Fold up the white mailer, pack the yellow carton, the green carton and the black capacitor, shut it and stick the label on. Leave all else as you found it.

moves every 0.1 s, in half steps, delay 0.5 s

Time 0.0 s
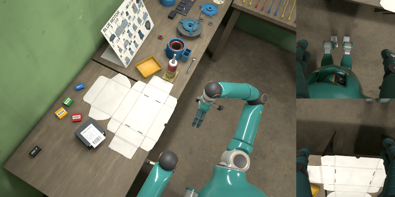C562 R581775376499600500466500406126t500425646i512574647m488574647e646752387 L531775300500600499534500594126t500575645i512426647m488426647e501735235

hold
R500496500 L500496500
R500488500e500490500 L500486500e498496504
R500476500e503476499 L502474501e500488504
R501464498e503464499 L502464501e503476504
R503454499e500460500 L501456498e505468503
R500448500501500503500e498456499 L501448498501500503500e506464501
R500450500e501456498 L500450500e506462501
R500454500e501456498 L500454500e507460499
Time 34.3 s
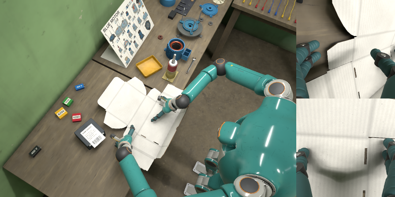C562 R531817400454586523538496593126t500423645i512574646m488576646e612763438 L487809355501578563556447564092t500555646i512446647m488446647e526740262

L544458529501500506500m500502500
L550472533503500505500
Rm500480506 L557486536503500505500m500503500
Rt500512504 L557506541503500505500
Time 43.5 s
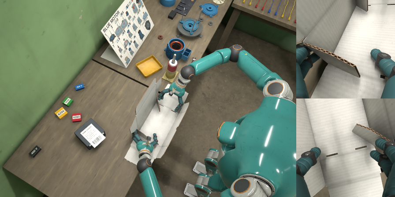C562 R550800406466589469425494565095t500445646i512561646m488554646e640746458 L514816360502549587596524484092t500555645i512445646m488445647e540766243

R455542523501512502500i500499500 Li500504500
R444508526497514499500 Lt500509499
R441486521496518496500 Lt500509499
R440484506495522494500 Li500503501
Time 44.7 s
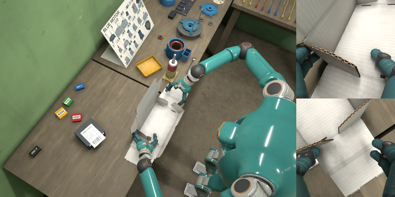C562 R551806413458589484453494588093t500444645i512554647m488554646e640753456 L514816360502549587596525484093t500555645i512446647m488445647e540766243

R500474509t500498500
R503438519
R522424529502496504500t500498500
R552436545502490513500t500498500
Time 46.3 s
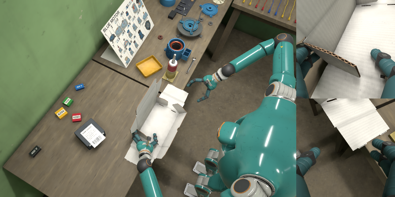C562 R590817428431569478447472580093t500444646i512554647m488554646e689734457 L514816360502549587596524484092t500555646i512446647m488445647e540766243

hold
hold
R496502502
Lt500508499
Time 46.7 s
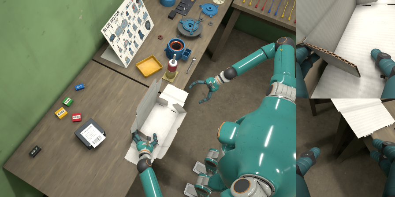C562 R591820429429566477446469579093t500444646i512554647m488554646e690736457 L514816360502549587596525484092t500555645i512446647m488445647e540766243

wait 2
R496528497 L504542496497498513500i500503500
R494552492 L504542494498496514500
R490552485 L504544494497496515500
R486536478 Lt500508500
R478516466497500499500 L502544495496496513500t500508500
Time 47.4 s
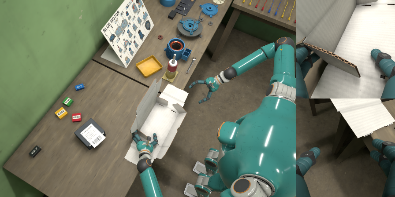C562 R591820429429566477447469579093t500444646i512554647m488554646e690736457 L514816360502549587596525484092t500555645i512446647m488445647e540766243

R471490461496498500500
R471452470490494498500
R476420483484492495500
R473410487485490492500e452398529
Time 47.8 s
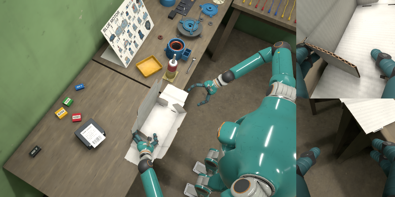C562 R590828426429566477446469579093t500444646i512554647m488554646e690748455 L514815360500548588595527485092t500555645i512446646m488445647e541766243

R470416481487490491500e457420517
R469438475486488494500e467458510 Lt500508500
R469468475484486495500e470496506
R469484473482484496500e475528504
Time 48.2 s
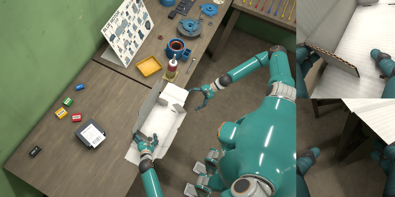C562 R584823419430565472444474579093t500444646i512555646m488554646e684742458 L514815360499547588595527486092t500555645i512446646m488445647e541766242

R469486473483484497500 Lt500508501
R476490474487492502500
R481496476494502505500
R486502478499508507500
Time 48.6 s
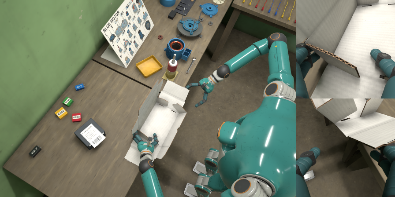C562 R579807415436565460437486576093t500444646i512554647m488554646e676732461 L514815360499547588595528486092t500555645i512445646m488445647e541766242

R487504480500508509500
R487502480500508509500i500498500
R487502475499506507500i500498501e485508501 Li500505501
R486500473497506508500e500534496 Lt500509499
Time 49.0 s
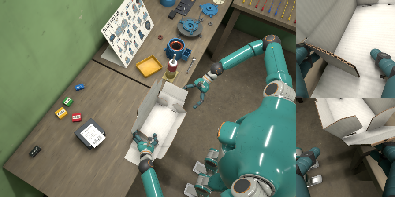C562 R574804409440561448431493573093t500444646i512555646m488554646e673738461 L514815360500548588595527486093t500555646i512445646m488445647e541766242

R478500482498506510500i500497501e507554492 L501546497i500505501
R465500489499506512500e497556490
R457498495499500512500e476528497 Li500505500
R457498499500492509500e452484507 Lt500509499
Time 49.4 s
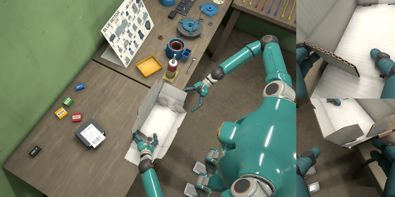C562 R571804404433557453437489577093t500444646i512556646m488554646e670738461 L514815360500548588595527486092t500554646i512445646m488445647e541766242

R464500500500486504500t500501500i500499500e433448514 Li500505500
R473500505501488502500
R478502509501490502500
R479500511501490502500t500502500
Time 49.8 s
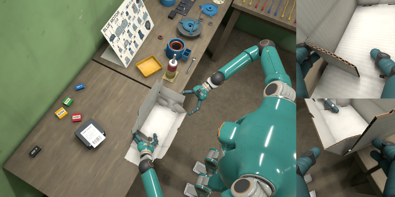C562 R566804400427550455441485579092t500444646i512554647m488554646e669748460 L514815360499547588595528486092t500555646i512445647m488445647e541765242

R474498511503486501500
R476498506508484498500i500500499
R484496499518488495500t500503500
R487494493528492493500i500501499
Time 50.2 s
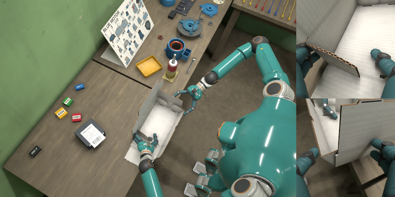C562 R559803400429548449435483574093t500444645i512553647m488554646e654735462 L514815360499547588595528486092t500555645i512446646m488445647e541766242

R488492490535496485500t500505501 Li500504501
R489494488541498475500i500499501
R489496488543500469500t500506501e457476486 Li500504501
R488498490541502466500t500506501
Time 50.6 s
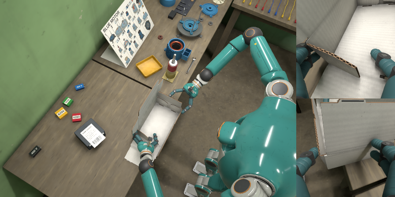C562 R555802401434550444428480567094t500442645i512553646m488554646e642722460 L514815360499547588595528486092t500555645i512446646m488445647e541765242

R490504494537508463500t500507501
R492508497529512460500i500498501
R494512501514514466500i500497501
R496516504503514474500 Li500504500
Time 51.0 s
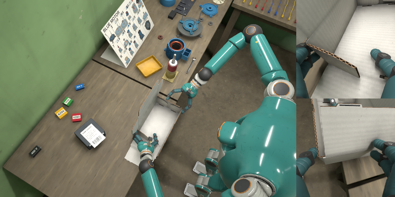C562 R554801400443571459424473560095t500442645i512556646m488554646e637717459 L514815360499547588595528486092t500555645i512446647m488445647e541766242

R498522505496508484500i500495501
R499528503494502492500i500494502
R499526503i500493502
Rt500504500i500492502
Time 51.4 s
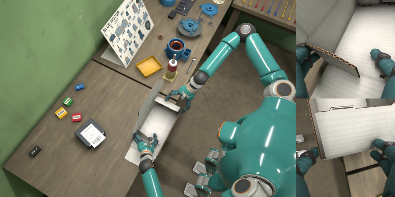C562 R554800399461590481422479559094t500444646i512557646m488554646e624711453 L514815360499547588595528486092t500555645i512446647m488445647e541766242

Ri500491502
R500522504498502492500t500503500
Ri500490503
Rt500502500i500490503
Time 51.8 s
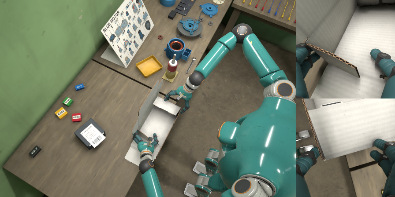C562 R553802400465592481424484563093t500446646i512558646m488554646e623712452 L514815360499547588595528486092t500555645i512446647m488445647e541766242

R503522505497496490500i500490503
R505520513495478487500i500489503
R506518524492458484500t500501500
R505520527493450490500i500489502e516540514
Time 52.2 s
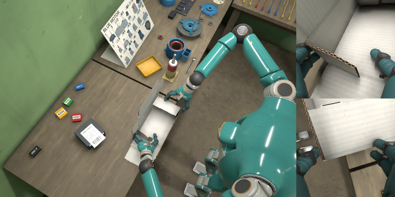C562 R553802400465592482424483563092t500446646i512557646m488554646e623712453 L514815360499547588595528486092t500554645i512445647m488445647e541766242

R504528525494450501500i500489502 Li500505500
R504538516500462518500t500499500i500491502 L501546497t500510499
R502546508506478533500t500498500 Lt500511499i500503500m500499500
R500548500508494534500i500493502
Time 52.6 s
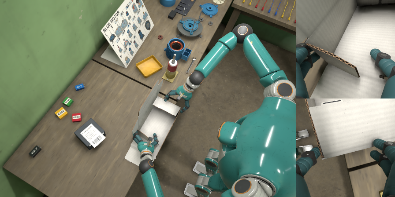C562 R554802401468592478418485555091t500446646i512556646m488554646e625712453 L514815360499547588595528486092t500554645i512445647m488445647e541766242

R498542492506506526500i500494502e522552511 L499544498t500512499
R496538488505512518500e521568510 L496544497496500509500t500515499i500500501m500497500
R496530488502512508500i500494502e511560504 L495542498495500507500t500516499i500499501m500497500
R494524492501512497500 L495540498t500518498i500497501m500496500
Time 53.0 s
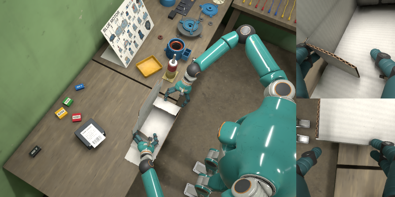C562 R554803407464588469408472528089t500446646i512552647m488554646e633718458 L514815360499547588595528486092t500554645i512446646m488445647e541766242

L495538498492500506500t500519497i500495500m500496500
L493532499t500519496i500495499m500496500
R496520497498500492500 L494520501494500505500t500519496i500496499
L493508495e492484497
